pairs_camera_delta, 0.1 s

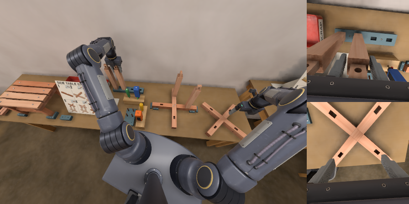R 585 79 699, 0 51 86, 100 7 -5, 100. L -294 -257 837, 0 51 86, 100 7 -4, 49. Base. Camera 857, 0 -51 -86

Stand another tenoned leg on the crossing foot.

L: position x=+0 y=+0 z=+0 grip=-42 | base forward=+0 left=+0 turn_left=+0.0
